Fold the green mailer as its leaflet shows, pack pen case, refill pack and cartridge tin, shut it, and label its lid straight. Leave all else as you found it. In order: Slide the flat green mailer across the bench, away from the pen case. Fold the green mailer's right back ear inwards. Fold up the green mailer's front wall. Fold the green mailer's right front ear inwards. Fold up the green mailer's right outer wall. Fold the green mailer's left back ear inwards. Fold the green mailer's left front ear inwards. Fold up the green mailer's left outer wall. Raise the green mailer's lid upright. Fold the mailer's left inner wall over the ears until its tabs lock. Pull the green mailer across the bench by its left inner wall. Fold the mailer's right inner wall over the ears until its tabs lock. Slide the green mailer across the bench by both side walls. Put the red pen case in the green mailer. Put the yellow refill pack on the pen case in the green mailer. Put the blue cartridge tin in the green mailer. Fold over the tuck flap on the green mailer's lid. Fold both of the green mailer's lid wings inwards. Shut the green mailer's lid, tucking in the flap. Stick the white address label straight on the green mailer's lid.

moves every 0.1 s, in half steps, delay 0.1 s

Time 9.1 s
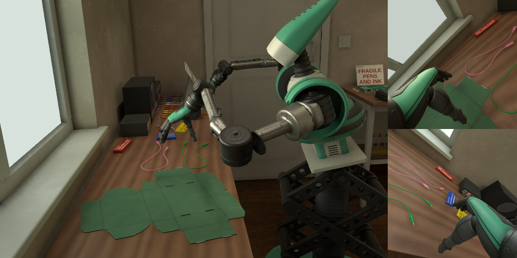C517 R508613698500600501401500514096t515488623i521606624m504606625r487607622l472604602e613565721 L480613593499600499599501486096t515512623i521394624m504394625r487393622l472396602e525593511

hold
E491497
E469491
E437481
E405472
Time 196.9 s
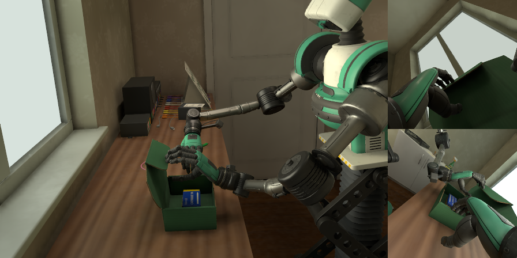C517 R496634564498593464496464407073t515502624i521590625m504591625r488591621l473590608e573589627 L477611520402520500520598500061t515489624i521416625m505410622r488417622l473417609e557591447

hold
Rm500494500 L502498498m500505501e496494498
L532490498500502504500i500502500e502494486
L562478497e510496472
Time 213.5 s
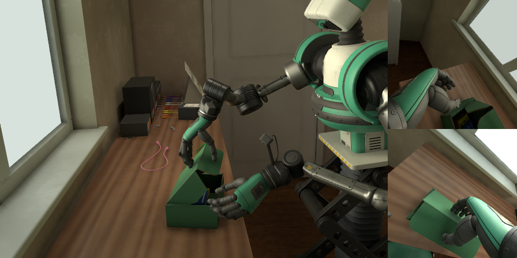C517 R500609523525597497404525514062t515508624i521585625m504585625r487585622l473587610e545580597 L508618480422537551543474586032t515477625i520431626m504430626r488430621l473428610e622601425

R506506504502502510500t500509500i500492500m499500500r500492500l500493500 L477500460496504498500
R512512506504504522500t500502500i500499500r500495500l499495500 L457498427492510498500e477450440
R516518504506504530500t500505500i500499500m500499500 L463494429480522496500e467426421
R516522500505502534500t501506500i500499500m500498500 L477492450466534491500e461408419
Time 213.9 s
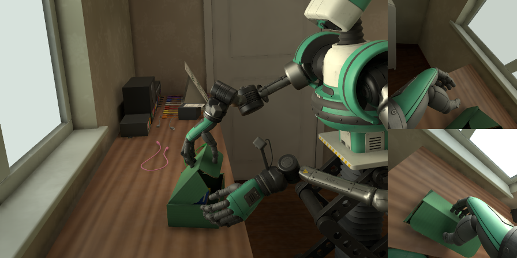C517 R501610524514599498402514515058t515511624i521582625m504585625r487579622l473581610e546581599 L502618470426541553548477585032t515477625i520431626m504430626r488430621l473428610e619596419

R514522498505502536500t500507500i500497500m500496500r500499500l500499499 L486490470460540489500e457402429
R512522498505500538500i500495500m500496500r500497500l500497499 L490488480460540489500e457402443
R510524500505500538500t500505500i500494500m500496500r500496500l500497500 L494490486460540489500
R508522500505500538500t500505500m500496500r500496500l500497500 L496490488460540487500
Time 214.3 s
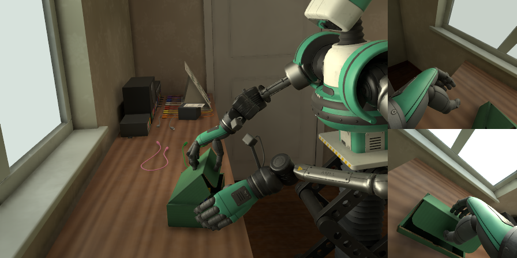C517 R503615524486599502402486516049t515516624i521579625m504581625r487578622l472579609e549583602 L500616464446562557570496571032t515477625i520431626m504430626r488430621l473428610e611576404

R508522500507502538500t500506499i500496499r500496500l500497500 L498492490460540487500
R506522500505502534500t500506499i500496499m500497499l500496500 L498492492460540489500
R504514498504500522500i500495499m500497499 L498492494460540489500
Rm500497500l500497500 L498492496460542489500
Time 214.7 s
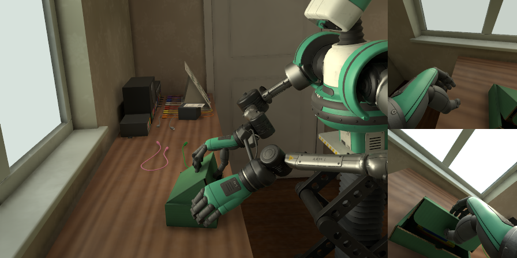C517 R504618524462592506409462515041t515520624i521576625m504577625r487575622l472575609e551586603 L501615461468582547588507547032t515477625i520431626m504430626r488430621l473428610e604561399

Rt500504500i500496500r500498499 L498492496460542489500
Ri500496500 L500492496460542489500
Rt501505500i500496500m500498500l500499500 L500492498460542489500
Ri500495500m500497500l500498500 L500494498460542489500
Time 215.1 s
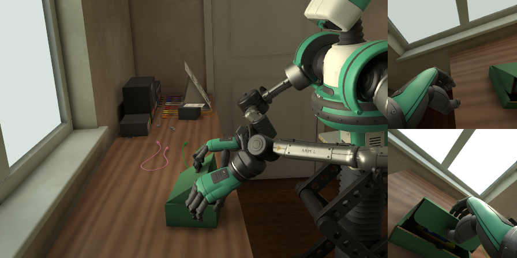C517 R504619524460592507410460515039t515521624i521575625m504576625r487573621l472573609e552586602 L501614460488596527599508515032t515477625i520431626m504430626r488430621l473428610e600560399

Rt501506499 L500494498460542489500
L500494498462538491500
Rt500504499i500497499r500500501l500499500 L500496500476524494500
Rt500502500i500498500
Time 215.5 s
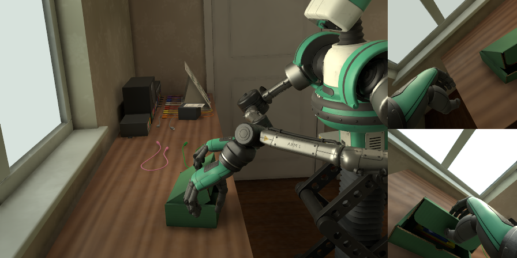C517 R504619524460592507410460515038t515521624i521574625m504575625r487573621l472572609e552586602 L502613458499600501599501485032t515477625i520431626m504430626r488430621l473428610e594565401

Rm500499500
Rt500501500i500499500r500499500 L500500498
hold
hold
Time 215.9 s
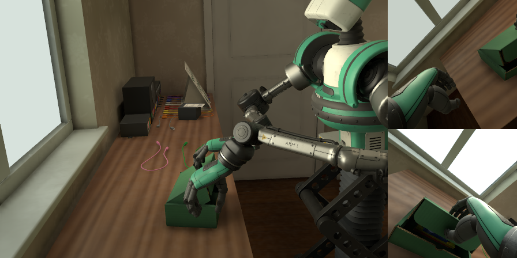C517 R504618524460591507410460515040t515520624i521575626m504575625r487573622l473571609e552586602 L502613458500600500599500484032t515477625i520431626m504430626r488430621l473428610e593566402

R502504502500500504500t500501500
R504510504502500508500
R508518502502500514500i500499500e502502500
R510522502504502518500
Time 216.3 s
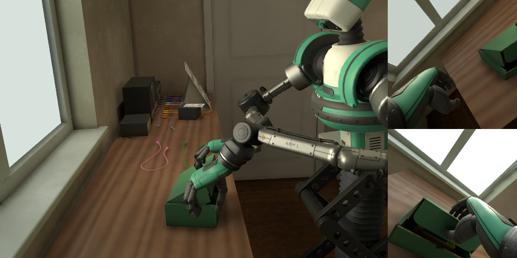C517 R505620524456590507411456514040t515520624i521575625m504575625r487573622l473571609e552587603 L502613458500600500599500484032t515477625i520431626m504430626r488430621l473428610e593566402

R510524500504502520500
R510526500504500520500m500499500
R506516500502500514500
R502506500
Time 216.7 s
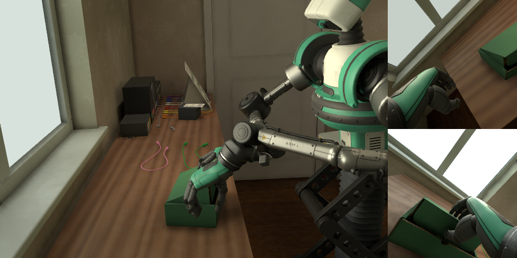C517 R506624524444582509419443513041t515519625i521575626m504575626r487573622l473571609e553589601 L502613458500600500599500484032t515477625i520431626m504430626r488430621l473428610e593566402

hold
hold
R504502502498500492500t500501500i500499500m500499500
R508502502498500484500t500501500i500499500m500499500
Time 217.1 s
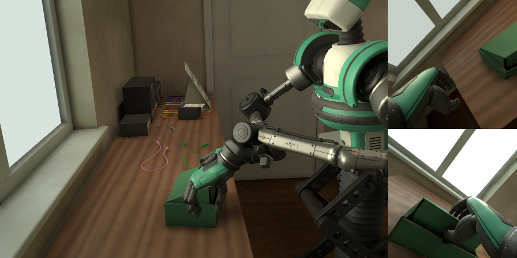C517 R507624524444582509419443514041t515519625i521575626m504575626r487573622l473571609e553589601 L502613458500600500599500484032t515477625i520431626m504430626r488430621l473428610e593566402

R510500502496500476500t500499500i500501500m500501500r500501500l500501500
R512498500494500472500t500499500i500502500m500501500r500502500l500502500
R510498498494500470500t500498500i500502500m500502500r500503500l500503500e498496504
R506500498496500472500t500497500i500502500m500502500r500503500l500504500e496494502
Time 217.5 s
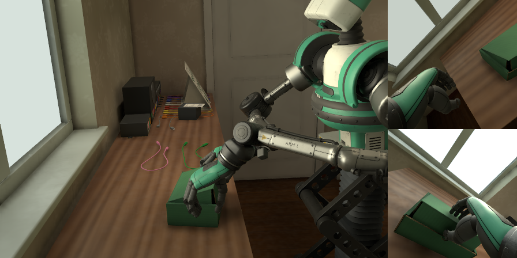C517 R509625524460591507410459515045t515517625i521577626m504578626r487575622l473572609e554589603 L502613458500600500599500484032t515477625i520431626m504430626r488430621l473428610e593566402

R502502500496500482500t500492500i500508500m500507500r500510500l500513500
R504508500498500490500t500491500i500511499m501510499r500511500l500514500
R504516500498500492500i500508500m501509499
R504522498498500490500i500503500m501505499l500504500
